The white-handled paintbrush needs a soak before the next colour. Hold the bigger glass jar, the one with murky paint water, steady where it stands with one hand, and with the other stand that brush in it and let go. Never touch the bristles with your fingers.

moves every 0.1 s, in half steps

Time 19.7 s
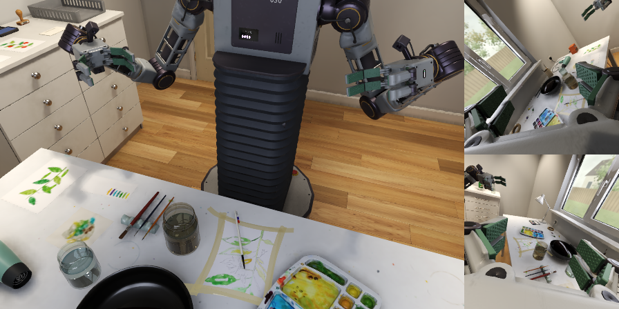C540 R420588441569507428427500431112e423643553 L570579402409507459465541585112e632643499

R501498502 L501498502
R504504494501500502500 L499508490503494497500
R511516482503500503500 L492524471509486490491
R517528469506498506500 L483540455517478482500
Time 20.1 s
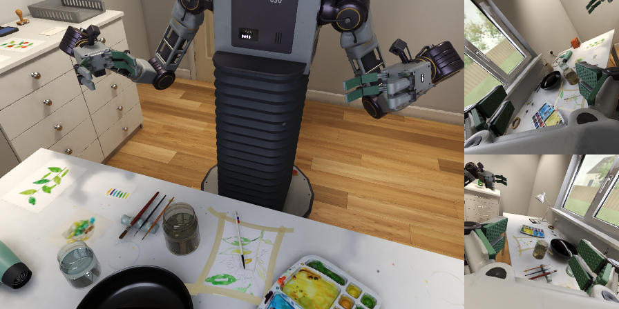C540 R422591438569509428428500431112e423643553 L569583398413514454461538584110e634642498

R521536457509498508500 L471556446526470476500
R524540452510498509500 L461562448530466475484
R524542454510498509500 L452560459530464475500e535464448
R522542454510500509500 L449558469528464478476e520470434
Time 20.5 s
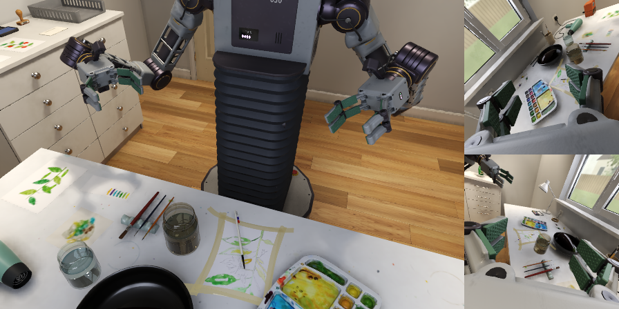C540 R427600428569519430429500429112e420641549 L559596387431540440447528580086e643634490

R521540457509500508500 L449554479528466482500e505476428
R522538459507498508500 L447552488526468485500
R522536459507498508500 L447550493525468487484e466496425
R523538456510500509500 L442552497526466489500e436518429
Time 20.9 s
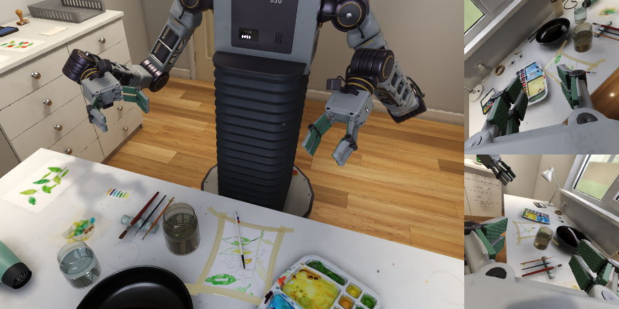C540 R432609417569527433430500428112e418640543 L548609384452559435431519569057e641631475

R524542454510500509500 L436554503527464491478e417524431
R526546451510500509500 L429558509525462494500e410524440
R528550446510498511500 L426564512524460496485e402528453
R529544450510498511500 L429560516519462500500e428508455
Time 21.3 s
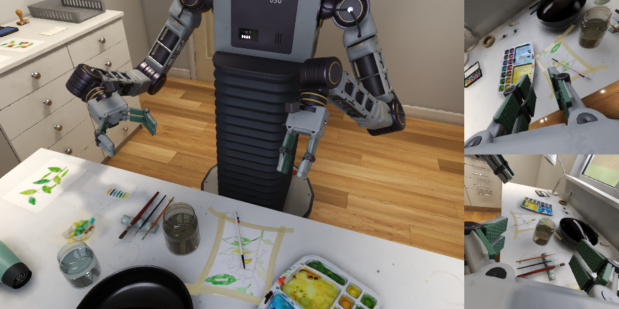C540 R438621406567538436431500427112e417638535 L532623385474573437414511549032e622637462

R526538457508500510500 L440550516513468502500e476472441
R523534463507500508500 L450546515509470501497e497450429
R522532465507500508500 L456546513508470504500e497444429
R520530466507500508500 L458546512504472507500e491444436
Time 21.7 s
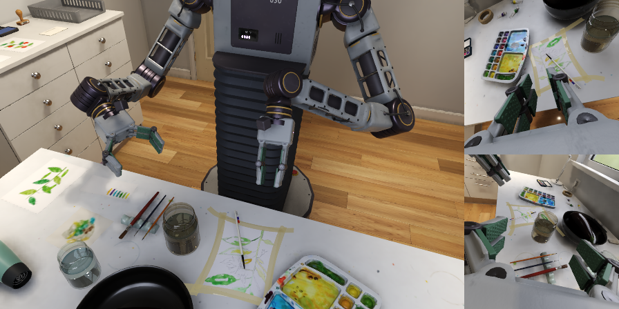C540 R443629397565545439432500427112e418637527 L520634388488577437404507527030e618629448

R520532466506498506500 L458546512504474505500e480450441
R521530468506498506500 L458546512502472506500e469452445
R521530470507500508500 L459546510498472507500e463452447
R521530470505500509500 L462546507494472506500e457458453
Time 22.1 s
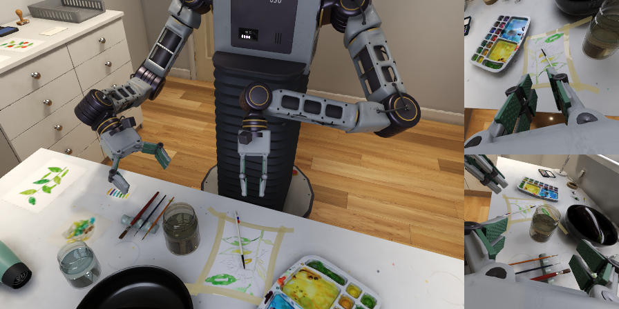C540 R447636389563552442433500426112e420636520 L511645389499576435400504506030e612618436

R521530470504500507500 L461550505494472506500e448464459
R523530469504500505500 L460558501494474506500e439466464
R522528471503500503500 L466558495493480504500e442470471
R518520479 L478544493495490504500e462476481
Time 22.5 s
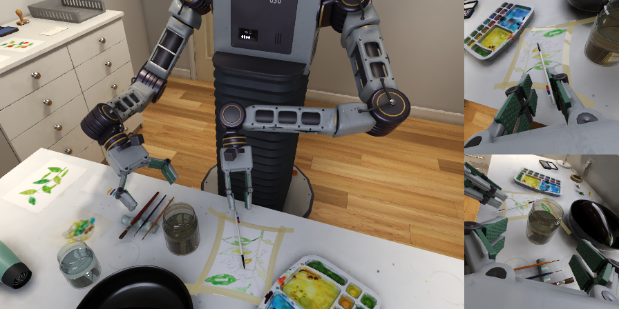C540 R452643382562555444433500426112e423635513 L503658388509572431401501488030e599610428

R511510490 L490526495e481480487
L497508499e491488492
hold
R503498501 L501496502500500500500
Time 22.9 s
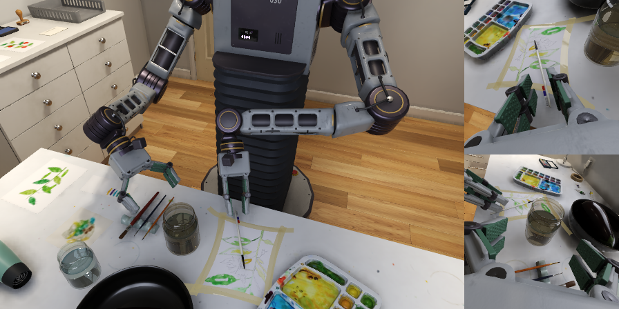C540 R453645381562556444433500426112e424635512 L502660388508572431401500488030e597608426

R503498501
hold
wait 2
R501494504 L503496503
R501492504 L503494503
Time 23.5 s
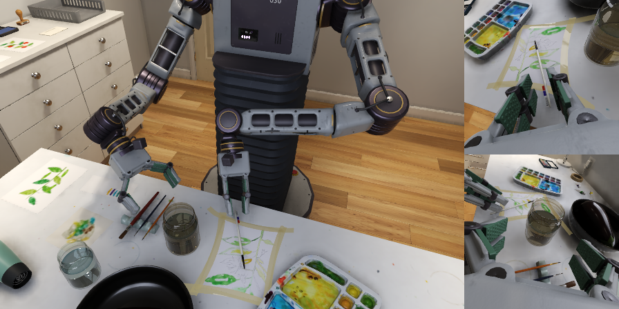C540 R453645381562556444433500426112e424635512 L502660388509572431401500488030e597608426

hold
hold
hold
L500500500
L498504501e494492496
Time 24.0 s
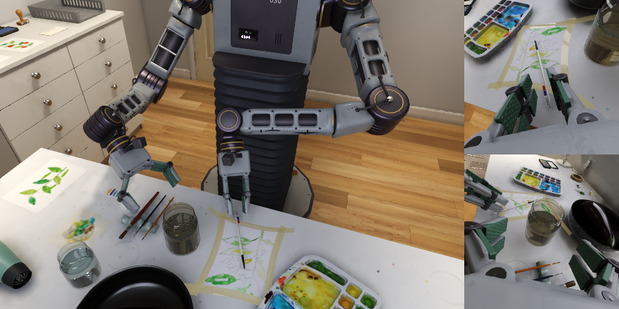C540 R453644381562556444433500426112e424635512 L502660388509572431401500488030e597608426

L499506503e493486492
L501506502e493486492
L500506500e494488494
L500506500e494488494
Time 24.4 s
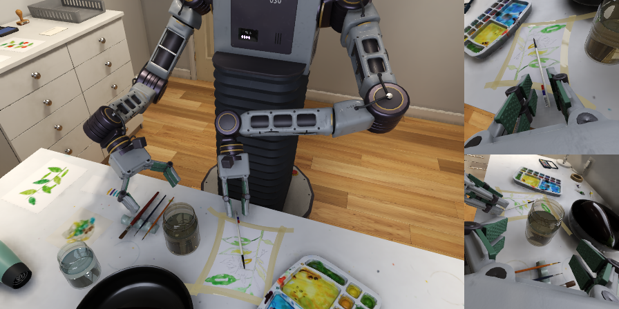C540 R453644381562556444433500426112e424635512 L501662388509572431401500488030e596605425

L501506502e494488494
L501506502e494488494
L501504502e494488494
L503504501e494486494
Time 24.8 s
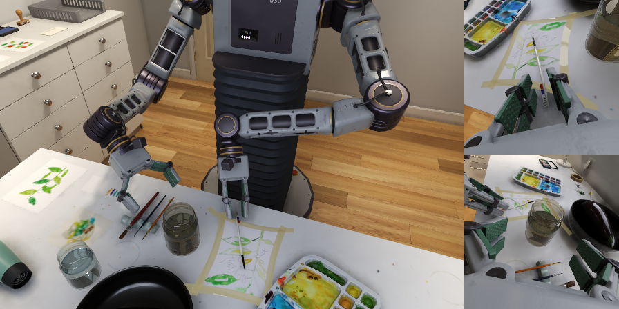C540 R453644381562556444433500426112e424635512 L501664388509572431401500488030e595602423

L503506501e496488495
L501506502e490488495
L503496501e499506503
L503496501
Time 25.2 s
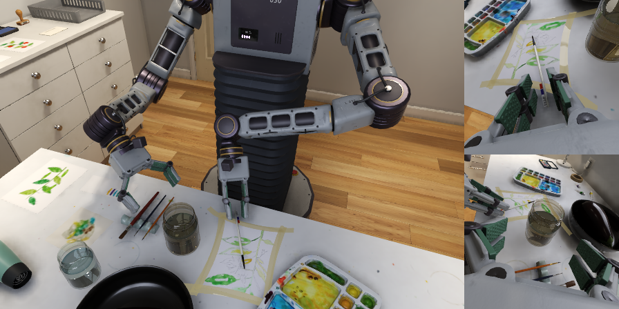C540 R453644382562555444433500426112e424635512 L501664388508572431401500488030e595600423

hold
hold
hold
hold
L501498502500500500470
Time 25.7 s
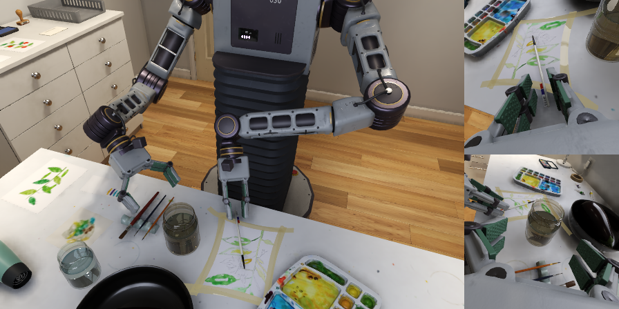C540 R453644381562556444433500426112e424635512 L501664388509572431401500488030e595601423

hold
hold
hold
hold
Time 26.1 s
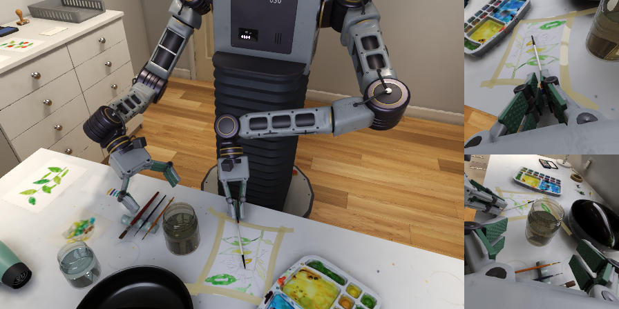C540 R453644381562556444433500426112e424635512 L501664388509572431401500488009e595601423

hold
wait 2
R510506492 L501480502499500504500e501480491
R521516482 L500460500499502511500e512462485
R533524472 L499438498501506529500e551466493
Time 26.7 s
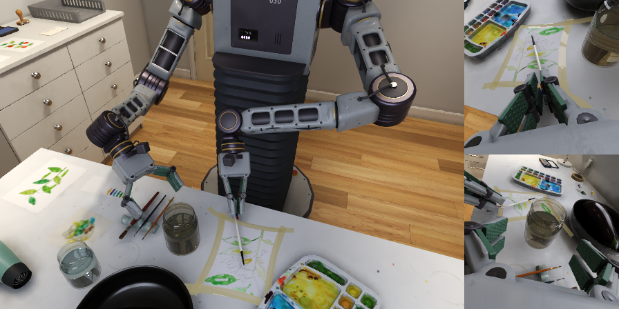C540 R456647379562555444433500426112e425636510 L501659388503572431401494489009e596597421

R538530464 L497420499504508549500e586472505
R543532464 L497410499509508558500e602476514
R540532468 L496408499516510560500e598478522
R529524473 L494410500526510557500e591476524
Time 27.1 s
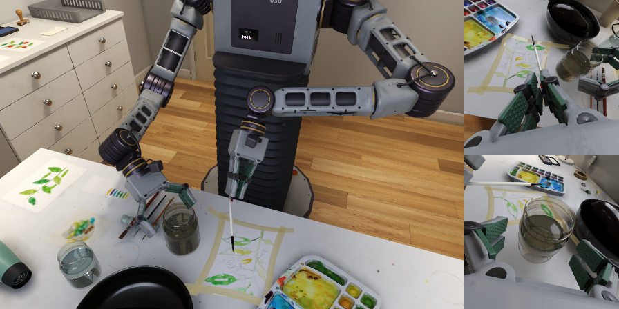C540 R464655370562556444433500426112e431635504 L500640388468572439412454492009e616591424

R523518482 L491408499533512552500e576478525
R515512489 L491412499539510546500e557494525
R508504493500500500488 L492416501541510539500e536516524
R503498497 L491422499542508530500e514528516
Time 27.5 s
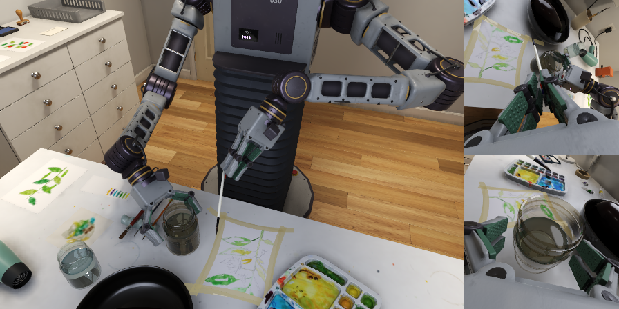C540 R467657368562556445433500426108e434634501 L498622387441572464429432481009e630590429

L489428498542508524500e489534506
R501498502500502500487 L484428495545508521500e470540498
L475426489553510514500e440528480
R499498504500500500484 L467430484558510508500
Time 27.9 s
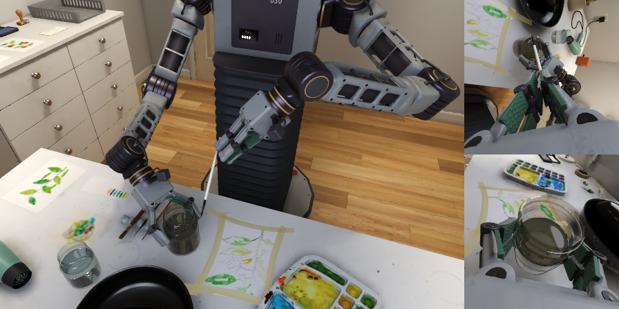C540 R468657368561556444433500426087e434635501 L494606385430572495436435459009e624596429

L458450481551508502500
L452472478543508496500
L457486479536508494500
L467498484529504492500
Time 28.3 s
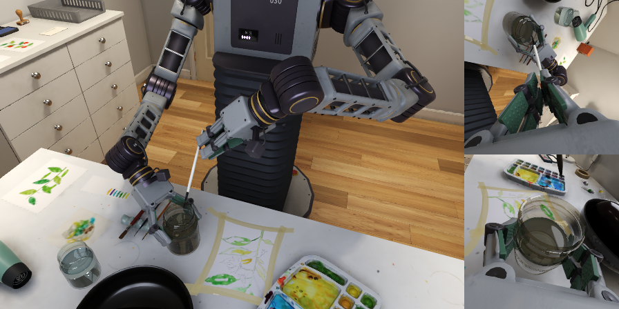C540 R468657368562556444433500426083e434635501 L485601379433571523431453445009e604593421

L478504491519502494500
hold
hold
hold
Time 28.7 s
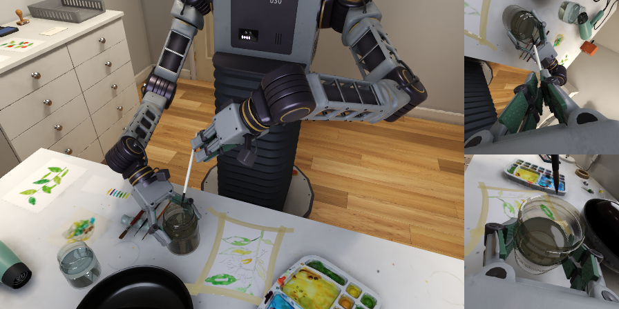C540 R467657368562556444433500426083e434635501 L483602379435571528430458443009e598592420

L497518497
L491542492
L487564487
L487578486
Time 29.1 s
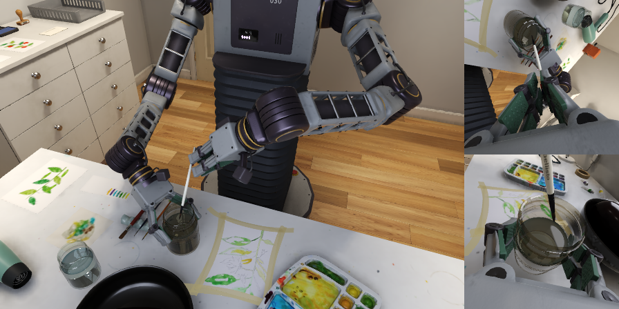C540 R467657368562556444433500426083e434635501 L481613376435571528430458443009e596595421

L487584486
L487578486
L489566487
L491550492
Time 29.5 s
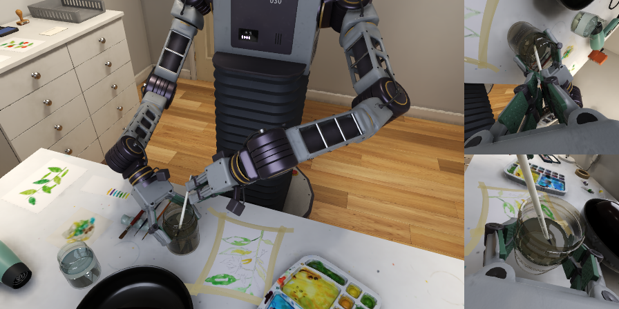C540 R467657368562556444433500426083e434635501 L478630373435570528430458443009e592600422

L494534496
L499518496
L500504500
hold
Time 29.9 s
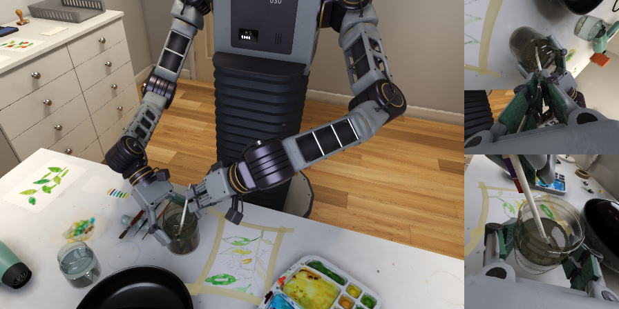C540 R467657368562556444433500426083e434635501 L477634372435571528430457443009e590602423

hold
hold
L501498502500500500527
hold
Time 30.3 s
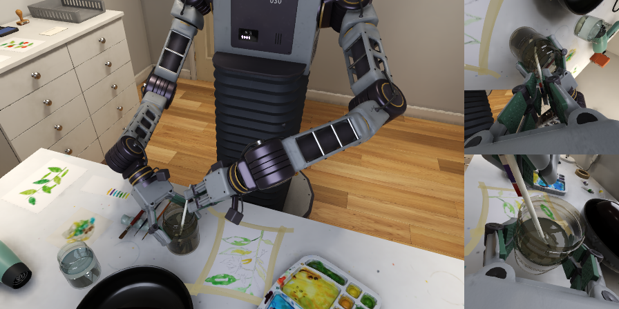C540 R467657368562556444433500426083e434635501 L477634372435571528430457443020e590602423

hold
hold
L501494502
L511482501
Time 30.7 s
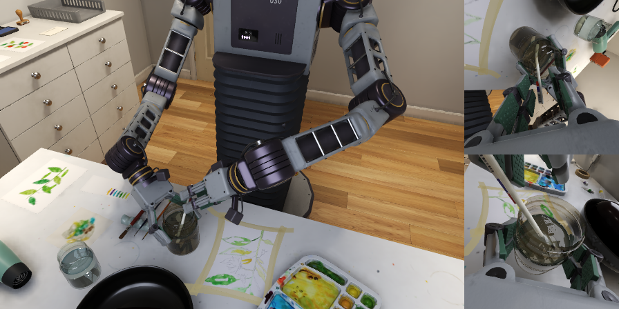C540 R467657368562556444433500426083e434635501 L477634372435571528430458443036e590602423

L524466496
L539450491
L549440490
L558438491
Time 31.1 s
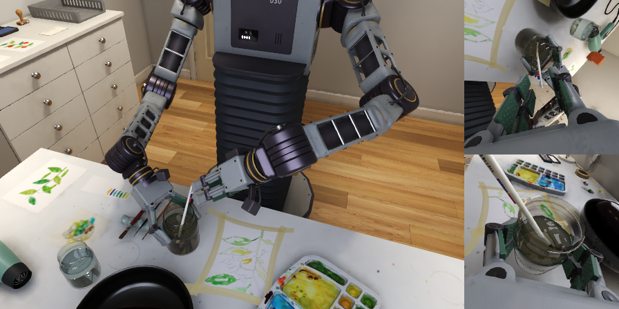C540 R467657368562556444433500426083e434635501 L487623369435571527430457443036e596598422

R501498502500500500529 L563440491
L563446491
L557454493
L543466496
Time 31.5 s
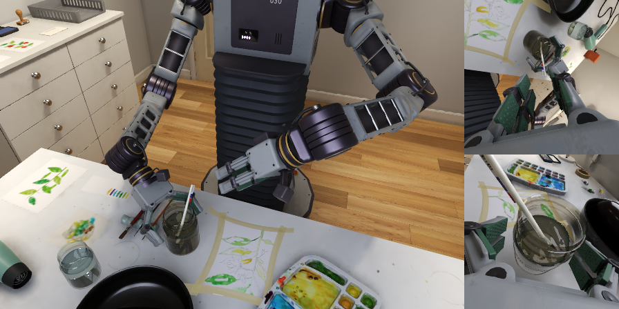C540 R467658368562556444433500426112e434635501 L500612367435571527430457443036e606594422

R497494503 L529478499
R487484513 L513488500
R474472524
R460460537 L499496504
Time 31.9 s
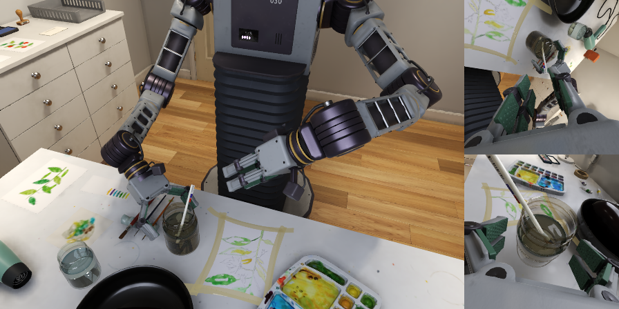C540 R464654371561556444433500426112e432635503 L502611367435571528430457443036e608593422

R452452546 L499496504
R450444551
R449438549e469494525
R453438543
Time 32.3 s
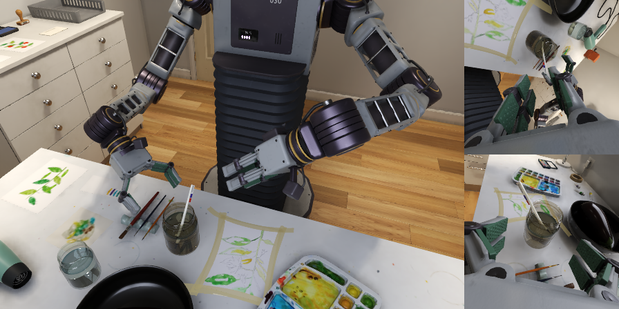C540 R452642381561556444433500426112e424635511 L502611367435571528430457443036e608593422

R460442537
R472454529
R481470519
R491484510
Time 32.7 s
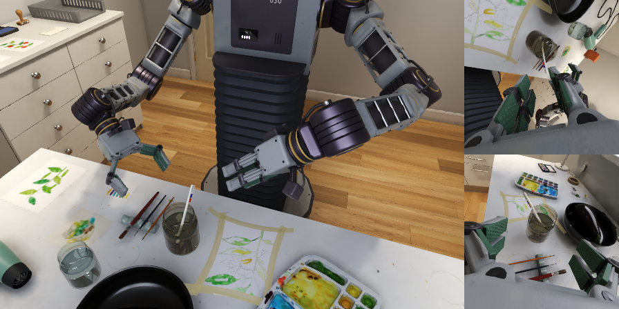C540 R446634386561556444433500426112e419633515 L502611367435571528430458443036e608593422

hold
hold
hold
hold
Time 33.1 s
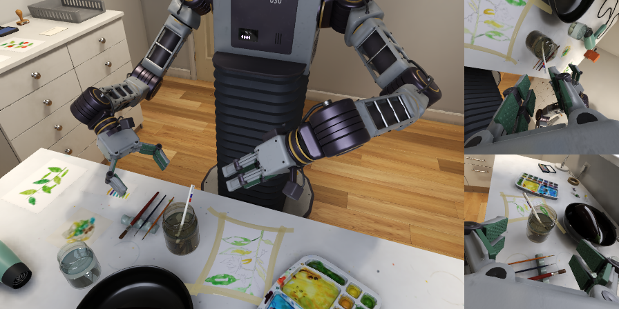C540 R446634386562556444433500426112e418633515 L502611367435571528430458443036e608593422

hold
hold
hold
hold
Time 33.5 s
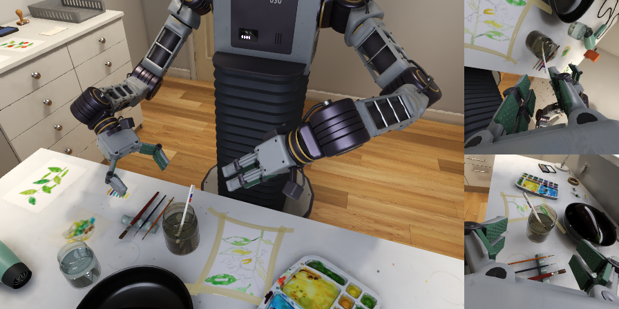C540 R446634386562556444433500426112e418633515 L502611367435571528430458443036e608593422

hold
hold
hold
hold
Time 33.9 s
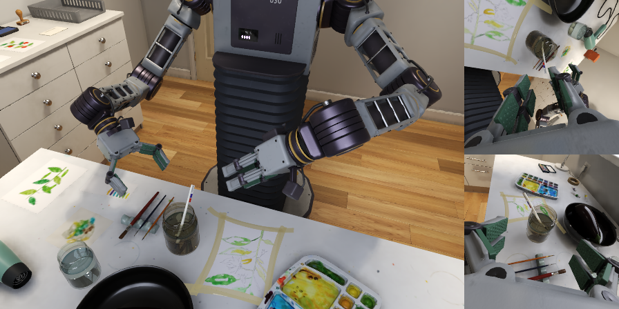C540 R446634386562556444433500426112e418633515 L502611367435571528430458443036e608593422

hold
hold
hold
hold
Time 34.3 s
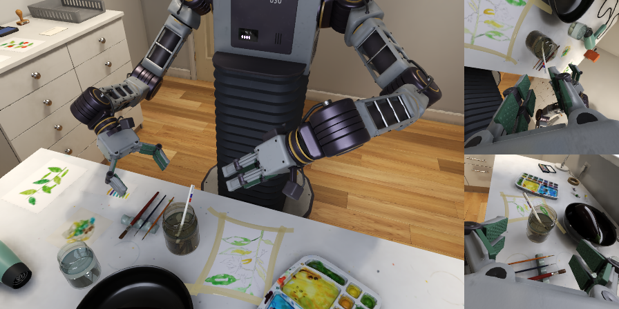C540 R446634386562556444433500426112e418633515 L502611367435571528430458443036e608593422

done
